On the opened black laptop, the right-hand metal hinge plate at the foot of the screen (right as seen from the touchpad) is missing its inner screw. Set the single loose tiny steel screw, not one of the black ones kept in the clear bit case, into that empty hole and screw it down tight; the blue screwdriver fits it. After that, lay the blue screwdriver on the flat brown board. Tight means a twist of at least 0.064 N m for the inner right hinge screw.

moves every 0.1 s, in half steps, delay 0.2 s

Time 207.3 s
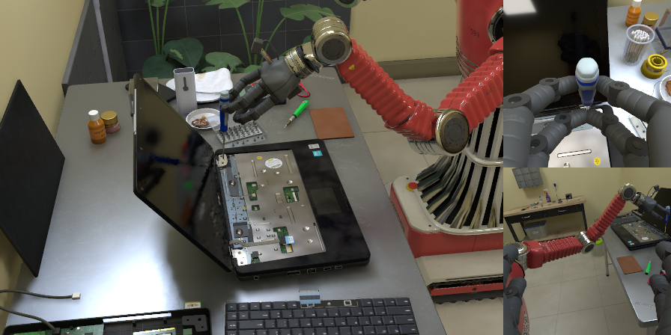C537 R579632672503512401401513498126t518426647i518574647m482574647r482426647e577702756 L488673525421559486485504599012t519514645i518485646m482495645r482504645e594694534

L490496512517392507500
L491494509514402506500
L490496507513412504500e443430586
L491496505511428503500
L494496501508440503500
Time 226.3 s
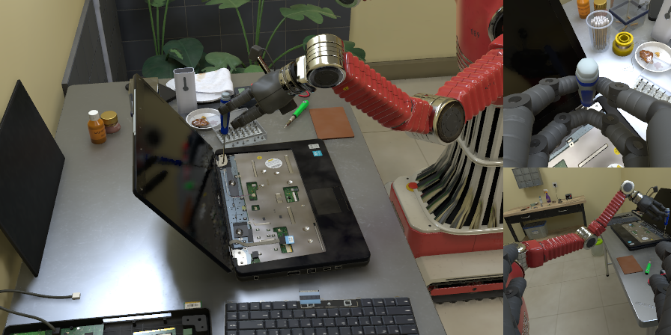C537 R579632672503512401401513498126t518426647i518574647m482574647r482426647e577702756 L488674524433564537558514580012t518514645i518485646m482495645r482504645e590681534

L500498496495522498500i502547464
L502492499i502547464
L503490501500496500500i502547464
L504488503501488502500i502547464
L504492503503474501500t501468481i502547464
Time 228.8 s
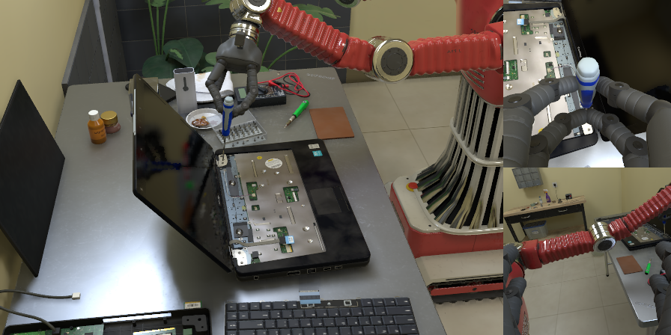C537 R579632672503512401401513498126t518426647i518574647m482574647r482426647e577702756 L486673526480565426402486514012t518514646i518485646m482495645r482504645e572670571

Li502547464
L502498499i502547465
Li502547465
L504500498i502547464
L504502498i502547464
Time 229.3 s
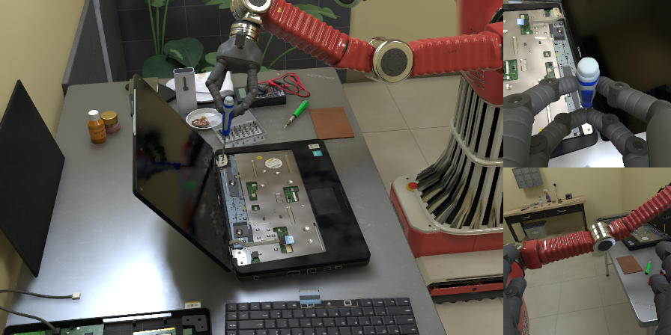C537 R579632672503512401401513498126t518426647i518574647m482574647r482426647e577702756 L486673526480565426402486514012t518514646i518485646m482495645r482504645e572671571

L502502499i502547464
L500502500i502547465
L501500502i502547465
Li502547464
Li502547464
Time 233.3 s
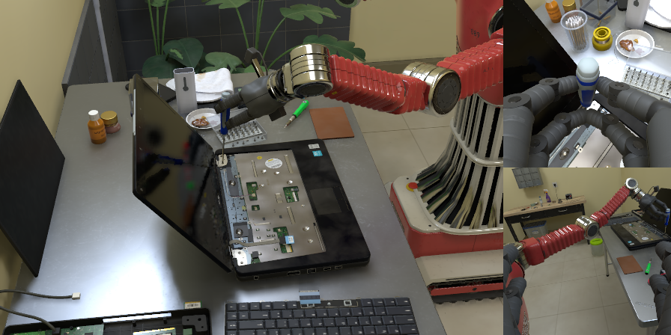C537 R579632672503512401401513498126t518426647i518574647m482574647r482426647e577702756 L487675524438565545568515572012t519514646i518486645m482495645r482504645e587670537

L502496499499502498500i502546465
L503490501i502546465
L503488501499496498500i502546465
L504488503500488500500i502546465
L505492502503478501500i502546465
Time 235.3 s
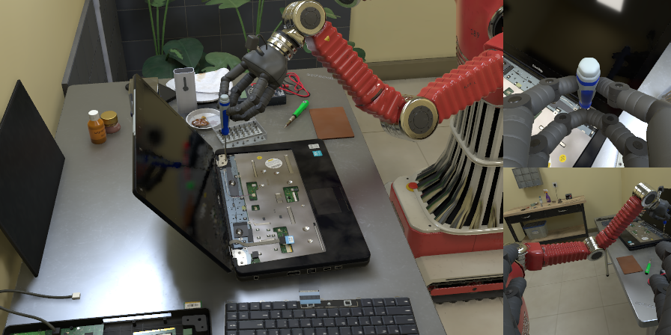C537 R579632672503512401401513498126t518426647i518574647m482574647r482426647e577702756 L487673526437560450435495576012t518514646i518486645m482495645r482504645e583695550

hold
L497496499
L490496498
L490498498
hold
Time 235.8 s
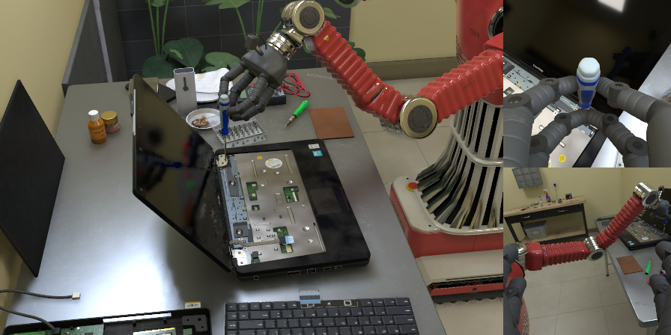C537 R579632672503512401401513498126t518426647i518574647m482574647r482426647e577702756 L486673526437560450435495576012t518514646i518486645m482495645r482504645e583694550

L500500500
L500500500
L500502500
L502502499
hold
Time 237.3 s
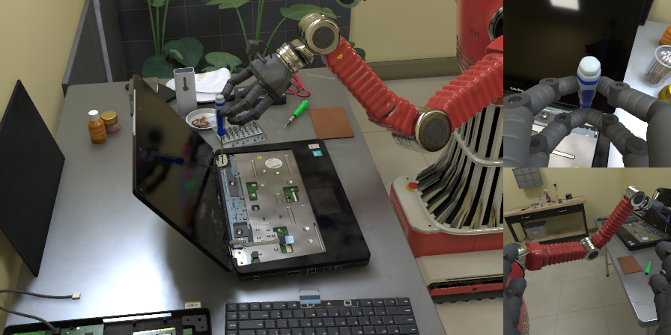C537 R579632672503512401401513498126t518426647i518574647m482574647r482426647e577702756 L486675526422558477474502596012t519515646i518486645m482495645r482504645e590698541

L500512496493548495500i501544469
L500512496495548494500
L502510495495546494500
L500510496493546495500t498465478i501543471
L500510496493546495500i501542472
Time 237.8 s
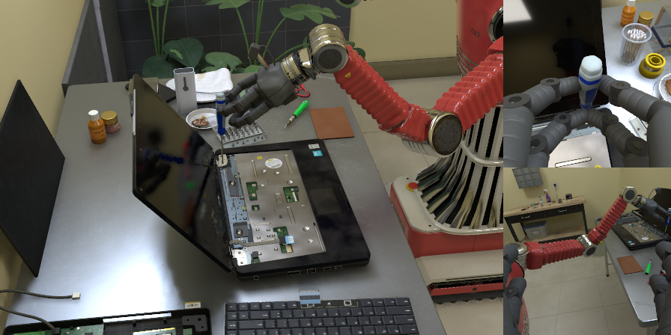C537 R579632672503512401401513498126t518426647i518574647m482574647r482426647e577702756 L486675526420559506513508599012t520516647i518488643m482495645r482504645e593695536

L500510496492548493500i501541473
L501510493493548495500i501542473
L501510493491546496500i502541473
L499510494491544496500i502541473
L497510495493538495500t498464477i502541473
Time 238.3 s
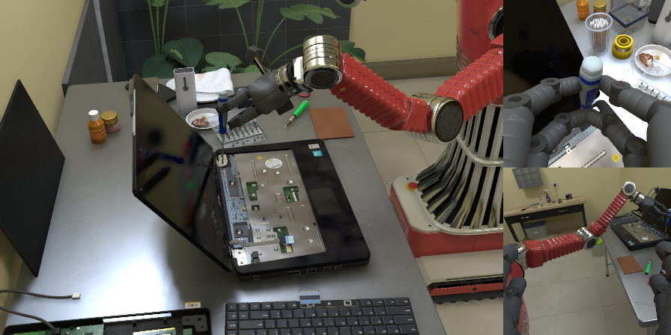C537 R579632672503512401401513498126t518426647i518574647m482574647r482426647e577702756 L486675525430563535555514582012t520516647i518488643m482495645r482504645e590683535

L500510496493528495500i502541473
L501510497495516496500i502541473
Li502541474
Li502541474
Li502541474
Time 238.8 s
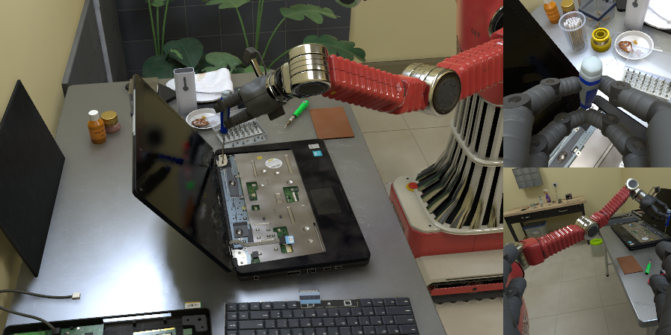C537 R579632672503512401401513498126t518426647i518574647m482574647r482426647e577702756 L487675525438564545568515572012t519516647i518488643m482495645r482504645e587670537

Li502541474
L501506497497496499500i502542473
L502502499499492498500i502541474
L502498499499492498500t499464476i502542473
L501494502500494500500i503542473
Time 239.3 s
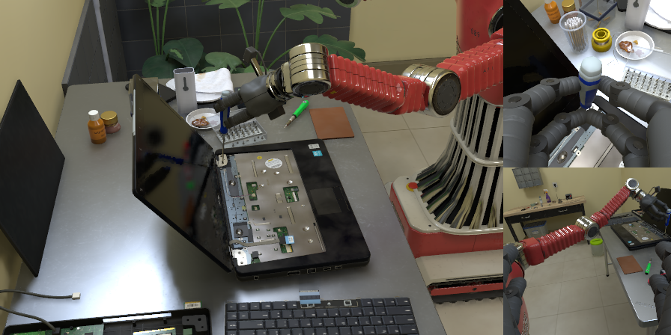C537 R579632672503512401401513498126t518426647i518574647m482574647r482426647e577702756 L487675525437565543566515574012t519515646i518487644m482495645r482504645e588672537

L503490501500494500500i503543472
L503488501t500466478i503545469
L504488503t500468480i502547467
Li502548466
Li502548466
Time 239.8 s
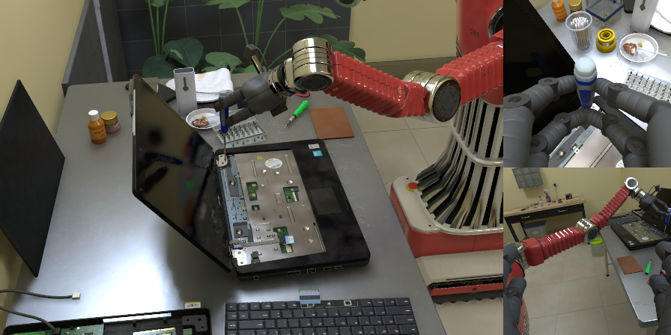C537 R579632672503512401401513498126t518426647i518574647m482574647r482426647e577702756 L487673525436565541563515576012t518512644i518484647m482495645r482504645e588674536

Li502548466
Lt501469481i502548466
L502496499i502548466
Li502548465
L502496499500498500500i502548465
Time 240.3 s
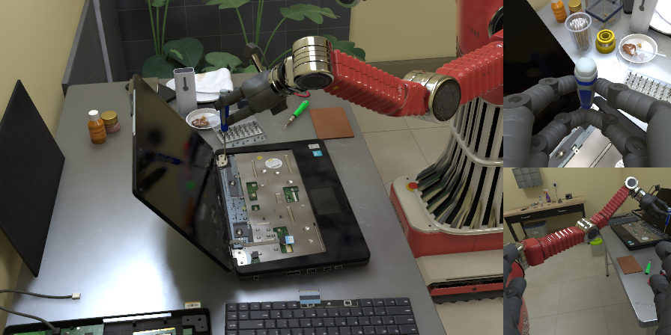C537 R579632672503512401401513498126t518426647i518574647m482574647r482426647e577702756 L487673525436565541563515576012t518512644i518484647m482495645r482504645e588673536

L503496501503492501500i502548465
L504496500504484503500i502548465
L504498500506468503500i502548465
L505496502510454506500i502548465
L507496505513440507500i502548465
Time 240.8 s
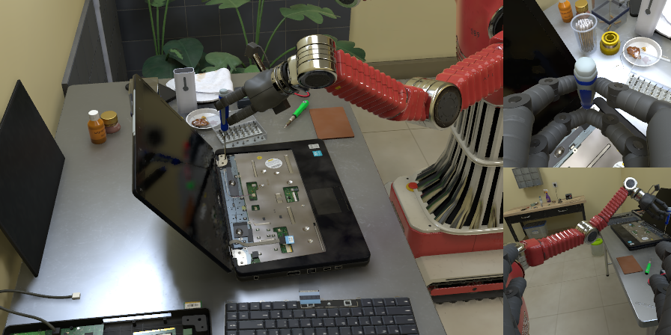C537 R579632672503512401401513498126t518426647i518574647m482574647r482426647e577702756 L487673525430563534553514584012t518512644i518484647m482495645r482504645e590680535

L505496506514432509500i502548465
L505496509512424510500i502548465
L504498512512416510500i502548465
L503498514513408511500i502548465
L498498514510404511500i502548465e465512554
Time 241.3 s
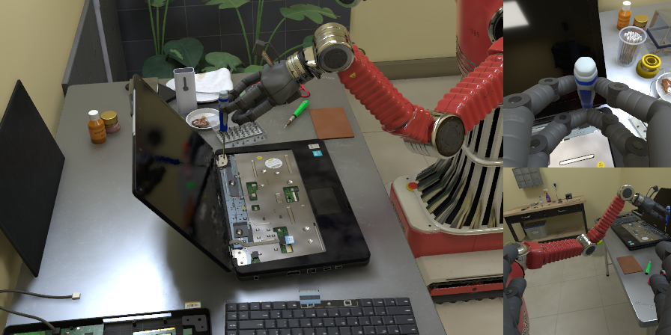C537 R579632672503512401401513498126t518426647i518574647m482574647r482426647e577702756 L488673526418555485484504599012t518512644i518484647m482495645r482504645e593698537

L497498515510398511500t500469482i502548465e449488572
L493498517509400509500i502548464e438466584
L490498516507406505500i502548464
L490498512506418503500i502548464
L491496509505432502500i502548464
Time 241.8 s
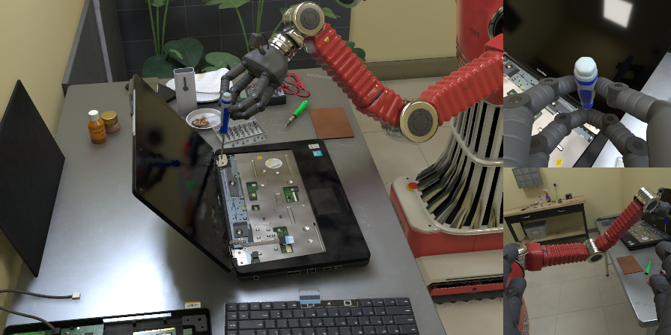C537 R579632672503512401401513498126t518426647i518574647m482574647r482426647e577702756 L487674527447553434420494560012t518513645i518484647m482495645r482504645e580694555

L496496505503450501500i502548464
L497498504503466501500i502548464
L498500501503482501500i502548464
Li502548464
Li501548464
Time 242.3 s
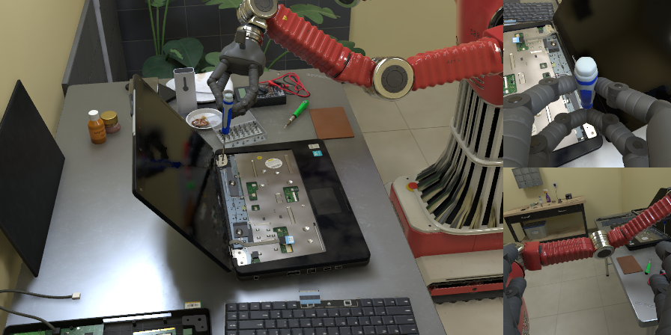C537 R579632672503512401401513498126t518426647i518574647m482574647r482426647e577702756 L486674528477555420403491522012t518513645i518484647m482495645r482504645e572679570

Li501548464
Li501548464
Li501548464
L503498501i501548464
L503500501i501548464
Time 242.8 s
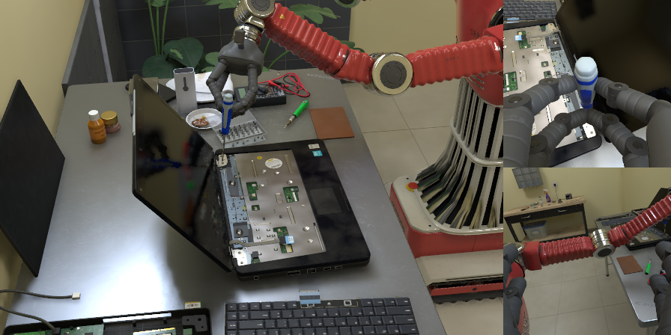C537 R579632672503512401401513498126t518426647i518574647m482574647r482426647e577702756 L486674528477555420403491522012t518513645i518484647m482495645r482504645e572679570

L503502501t500470482i501548464
L502504499i501548464
Li501548463
L502500499
hold
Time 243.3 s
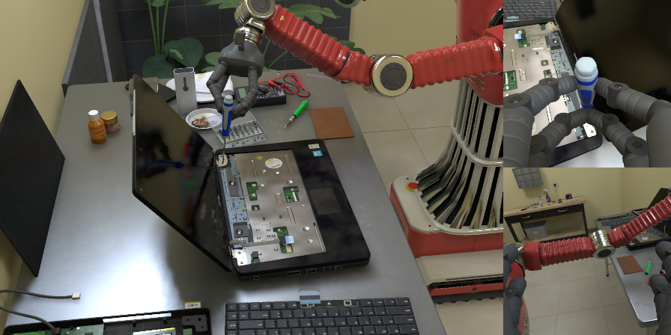C537 R579632672503512401401513498126t518426647i518574647m482574647r482426647e577702756 L486675528476555420403491522012t518513645i518485646m482495645r482504645e572680570

hold
L502504499
L502508499500502500500
L502510499499506498500
L501512497499512498500
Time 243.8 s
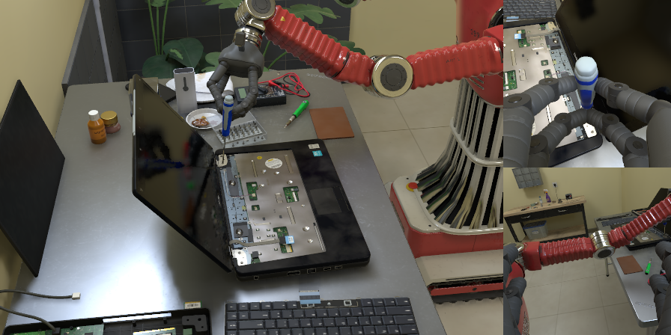C537 R579632672503512401401513498126t518426647i518574647m482574647r482426647e577702756 L486675528475554420403491523012t518513645i518485646m482495645r482504645e573681570

L501514497500520496500
L503514496500526496500
L503514494500532496500e522546457
L503514492499536494500
L504514491499540494500
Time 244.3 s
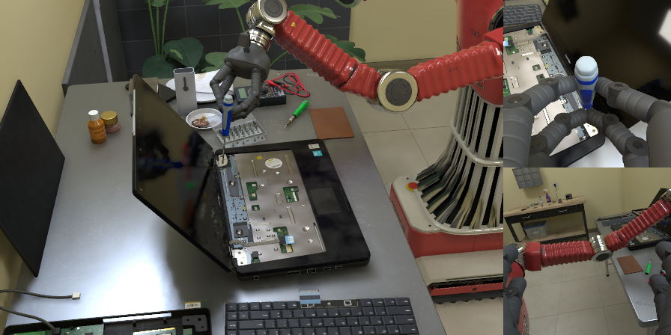C537 R579632672503512401401513498126t518426647i518574647m482574647r482426647e577702756 L486675528460553425410493543012t518513645i518485646m482495645r482504645e576689563

L503514492499540494500
L503514492499540494500
L503514492501540493500i501547465
L503512492501536493500
L502512490499532494500t499467480i501545467
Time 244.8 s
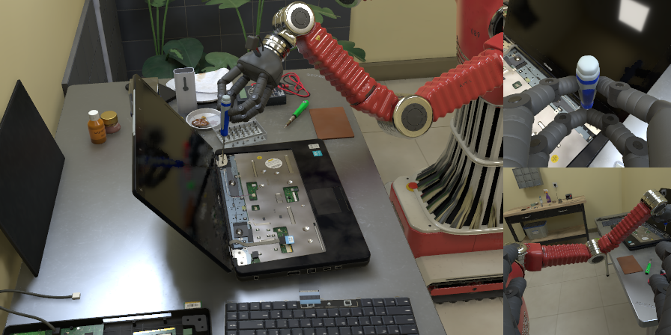C537 R579632672503512401401513498126t518426647i518574647m482574647r482426647e577702756 L487675527438553441430497571012t519515646i518487645m482495645r482504645e583698553

L501512493499526494500
L499512494501522493500t499466480i501544469e515504476
hold
Lt498465479i501543470
hold
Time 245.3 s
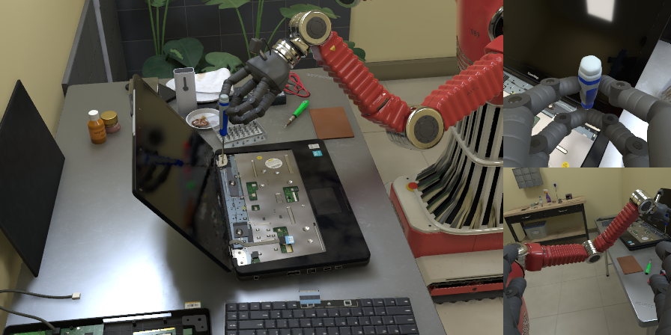C537 R579632672503512401401513498126t518426647i518574647m482574647r482426647e577702756 L487675526430554452443499582012t520516646i518488644m482495645r482504645e587700547

Li501543471
L499512498500504496500i501543471
L501512497500512496500i502543471
L502512495500520496500i502543471
L501512493500522496500t499465478i502542471
L501512493498520496500i502542471
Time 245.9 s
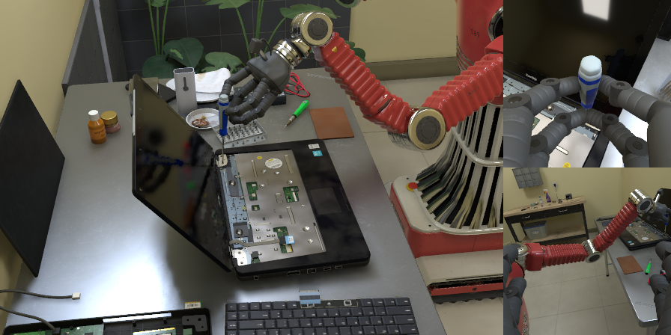C537 R579632672503512401401513498126t518426647i518574647m482574647r482426647e577702756 L487675526427554457449500586012t519515646i518488644m482495645r482504645e588701545

Li502542471
L499512498500506496500t498465478i502542472
Li502542472
Li502542472
Li502542472
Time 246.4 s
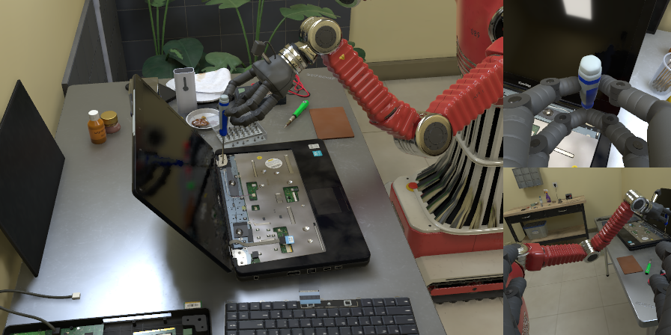C537 R579632672503512401401513498126t518426647i518574647m482574647r482426647e577702756 L487675526424554464457501590012t520515646i518488644m482495645r482504645e590701543

L499506498501498497500i502542472
L499500498501496497500i503542472
L500494500501496497500i503542472
L502488499501496497500t498464477i503542472
L505478502i503542472
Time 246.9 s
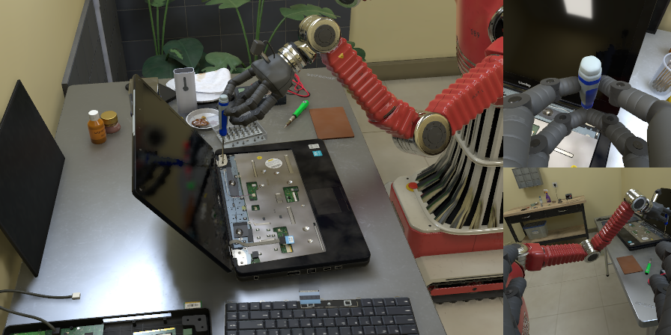C537 R579632672503512401401513498126t518426647i518574647m482574647r482426647e577702756 L487675526425554462456501590012t519515646i518487644m482495645r482504645e589701544

L511468503499500498500t499465478i503543470
L522460507493508495500t501466478i503544469
L529456508485520488500t501467479i503545468
L538468507470538477500i503545468
L542482507460552467500i502545468e525472453
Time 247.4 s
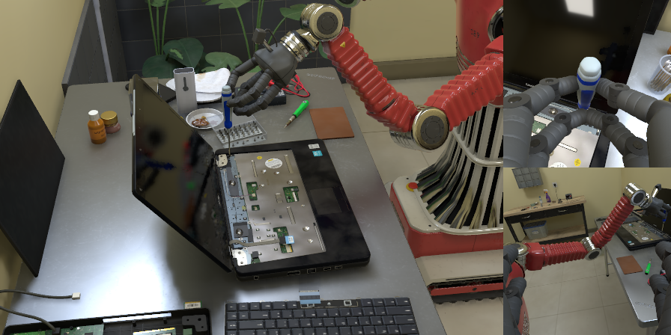C537 R579632672503512401401513498126t518426647i518574647m482574647r482426647e577702756 L490668527426556464461507592012t517514645i518486645m482495645r482504645e588696543

L546494505451564462500i502545468
L547496507447572460500i502545468
L543500509449576463500t501467479i502545468
L539500509451576467500i502545468
L536502508451580471500i502545468
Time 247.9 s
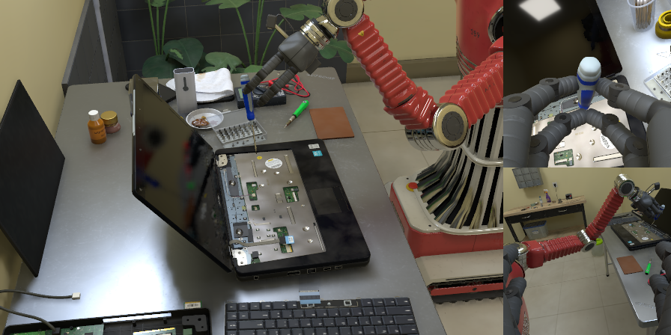C537 R579632672503512401401513498126t518426647i518574647m482574647r482426647e577702756 L501667530429568479522549584012t517514645i518486645m482495645r482504645e595689531

L535502511452584473500i502545468
L532506513455584478500i502545468
L531504516457584482500i502545468
L530508518458586484500i502545468
L529510521460588487500i502545468
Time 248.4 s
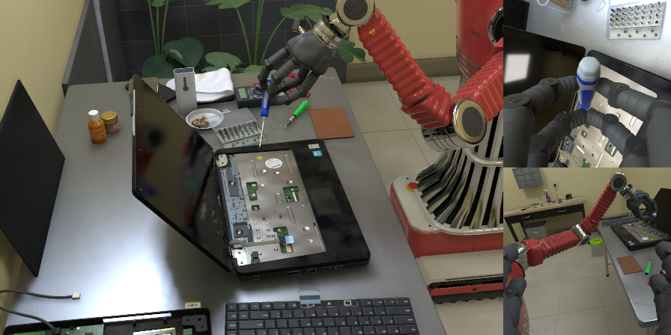C537 R579632672503512401401513498126t518426647i518574647m482574647r482426647e577702756 L510669533437578498576562520012t518514645i518486645m482495645r482504645e601683524

L527514522462590493500i502545468e525484478
L528516524464592496500i502545468e529480474
L532518526466592500500i502545468
L532522531470592502500i502545468
L533524533471594506500i501545468
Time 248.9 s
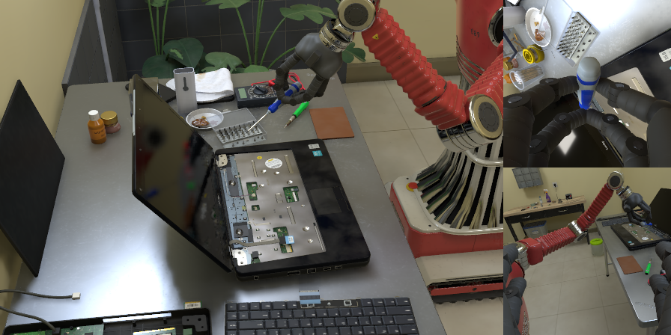C537 R579632672503512401401513498126t518426647i518574647m482574647r482426647e577702756 L518674541450585518557548433012t518514645i518486645m482495645r482504645e606680519

L533524533473592509500i501545468e519504488
L536528535475594513500i501545468e527500482
L541530535479594516500i501545468
L543532534482594518500i501545468
L545534535484596522500
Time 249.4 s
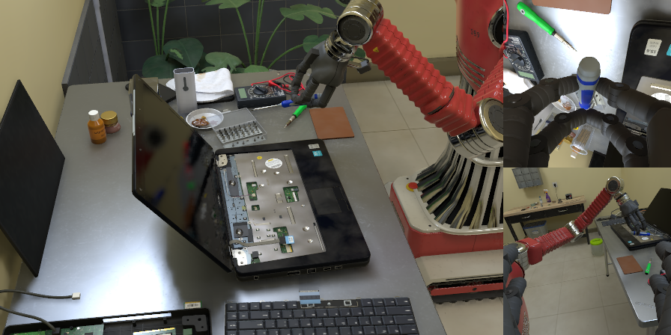C537 R579632672503512401401513498126t518426647i518574647m482574647r482426647e577702756 L528682551464586536481531407012t518514645i518486645m482495645r482504645e611681516

L548534531489594526500
L551534532490594528500
L550536530493590531500
L545538526497582529500
L536538517499564523500
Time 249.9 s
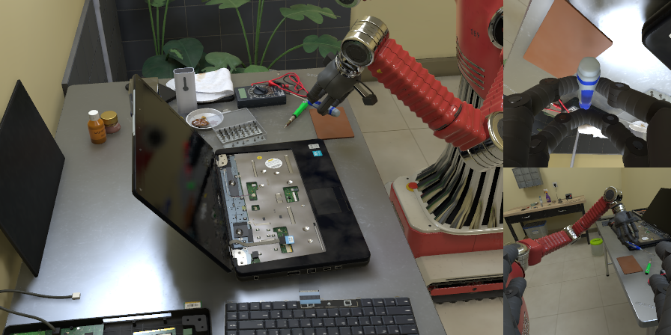C537 R579632672503512401401513498126t518426647i518574647m482574647r482426647e577702756 L539691559478584550418511444012t518514645i518486645m482495645r482504645e617689514

L526536511498542514500
L513528507499520507500e515508494
L505518502
L502506499
L502500499
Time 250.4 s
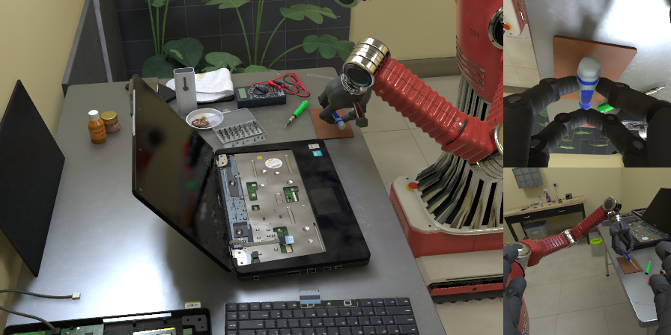C537 R579632672503512401401513498126t518426647i518574647m482574647r482426647e577702756 L545699562486582555403500475012t518514645i518486645m482495645r482504645e621693513

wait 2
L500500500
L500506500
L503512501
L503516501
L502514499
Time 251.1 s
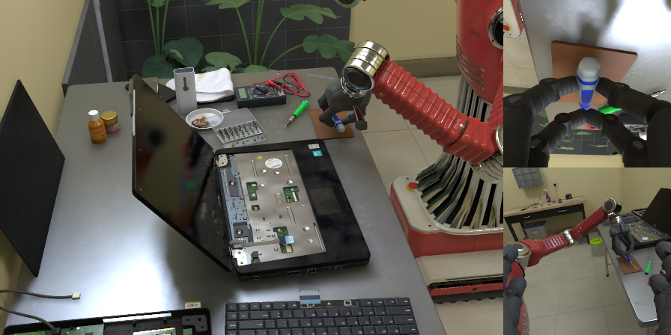C537 R579632672503512401401513498126t518426647i518574647m482574647r482426647e577702756 L544701562486582555403500475012t518514645i518486645m482495645r482504645e622694513

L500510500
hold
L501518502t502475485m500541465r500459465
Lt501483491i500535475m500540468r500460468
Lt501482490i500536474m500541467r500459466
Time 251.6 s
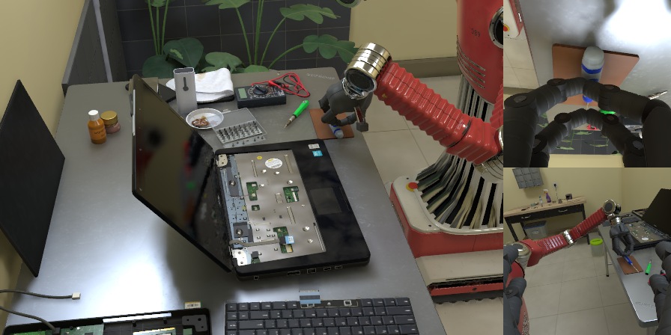C537 R578632672503512401401513498126t518426647i518574647m482574647r482426647e577702756 L544705562486582555403500474000t518502639i518493643m482495645r482504645e623695512

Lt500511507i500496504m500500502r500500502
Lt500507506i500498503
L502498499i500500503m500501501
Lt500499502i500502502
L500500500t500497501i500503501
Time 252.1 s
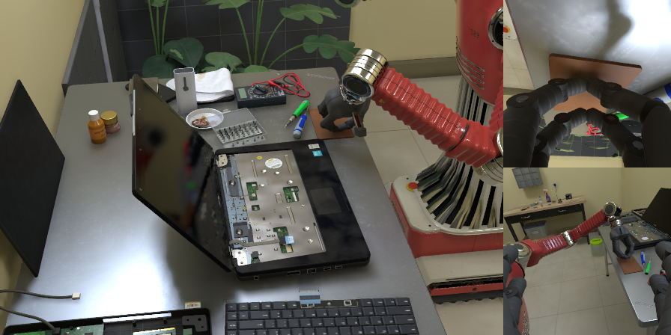C537 R579632672503512401401513498126t518426647i518574647m482574647r482426647e577702756 L544704562485582555403500475000t518509646i518493646m482493647r482507648e623695512

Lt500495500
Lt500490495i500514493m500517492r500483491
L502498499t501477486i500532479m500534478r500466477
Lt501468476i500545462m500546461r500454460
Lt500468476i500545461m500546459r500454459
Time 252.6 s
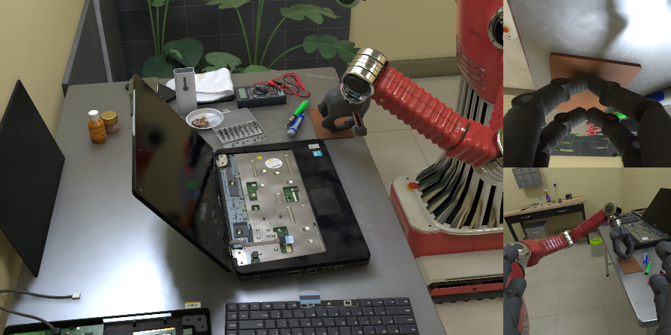C537 R579632672503512401401513498126t518426647i518574647m482574647r482426647e577702756 L544704562485582555403500475000t518506646i518494646m482494647r482506647e623695512

Lt500469477i500544462m500545460r500454460
hold
L501490502t500474481i500540468m500540466r500460466
L501480502t500492492i500519486m500519485r500481485
L498468501498492501500t500514500i500489499m500489498r500511498
L494456501495480498500t500522502i500477502m500477501r500522501
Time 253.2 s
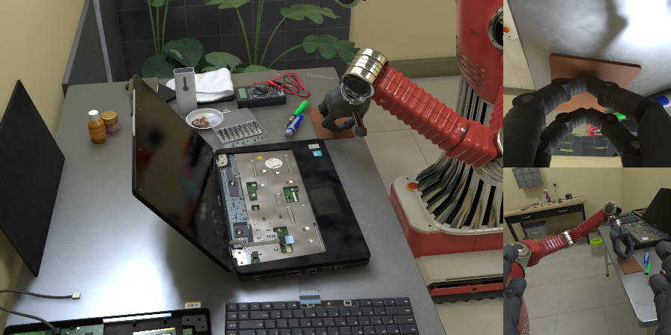C537 R579632672503512401401513498126t518426647i518574647m482574647r482426647e577702756 L544703562486582555403500475000t518505645i518496645m482495646r482505646e623694513

L486454503491462496500r500522502
L476462506487442493500r500516503
L471472504486428491500t500503500i500494501m500494501r500506501
L470476502488424490500i500499500m500499500
L467478501491420491500t500499500
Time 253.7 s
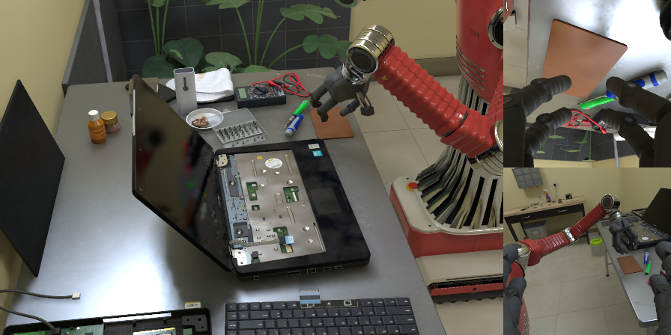C537 R579632672503512401401513498126t518426647i518574647m482574647r482426647e577702756 L539694562471587539421501439037t518527647i518474647m482474647r482526647e618689513

L467482501493418490500m500501500r500499500
L469486501495418494500t500499500e467466515
L471490497498418496500i500501500m500501500e477456508
L473490496499418503500e476460510
L474496498500418504500t500499500m500501500r500499500e473466514
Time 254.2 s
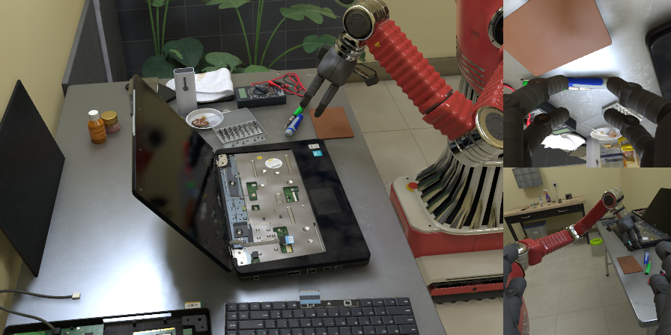C537 R579632672503512401401513498126t518426647i518574647m482574647r482426647e577702756 L531691561461591511474500403036t518526646i518474647m482474647r482526647e610681517

L475500500498420510500e474468516
L478502500496418513500e473458518
L479506502494420514500e471446522
L480508501490420516500e467436528
L481510503487422518500e459436542
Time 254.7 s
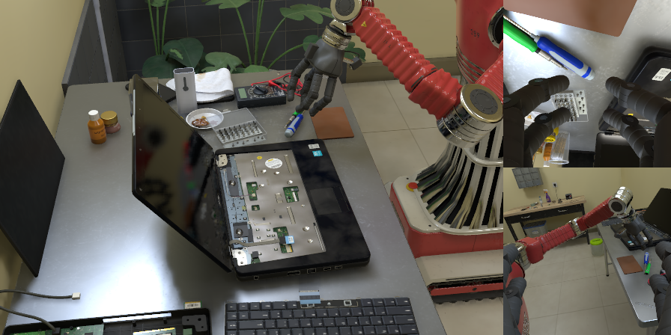C537 R579632672503512401401513498126t518426647i518574647m482574647r482426647e577702756 L523691559459588475551499414034t518525646i518475647m482475647r482525647e602671522

L480510506484426517500e452440555
L485510506484438513500e456450554
L490508503489456508500e469462543
L496502500494474505500e483474527
hold
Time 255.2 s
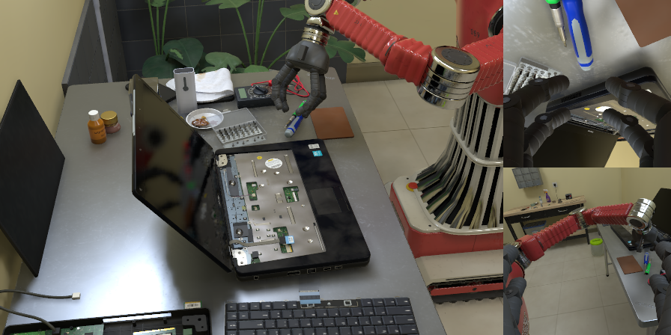C537 R579632672503512401401513498126t518426647i518574647m482574647r482426647e577702756 L519694559473578443590500457034t518525646i518475647m482475647r482525647e592656534

hold
L501498502500500500500
hold
hold
L500508496e502496499
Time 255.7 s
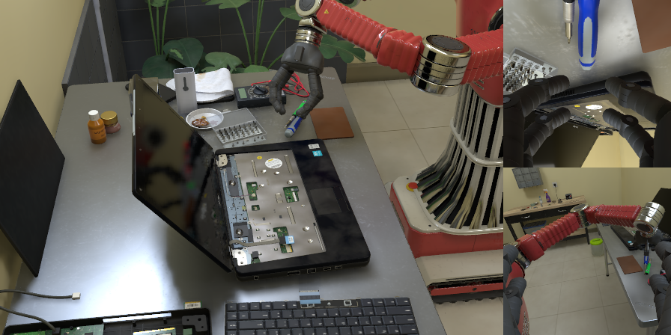C537 R579632672503512401401513498126t518426647i518574647m482574647r482426647e577702756 L519694559475577441592500461034t518525646i518475647m482475647r482525647e591655535

L498522492e504490498
L497534490e505486497
L497536490e504492498
L498528492e503502496
L501524497e499508498
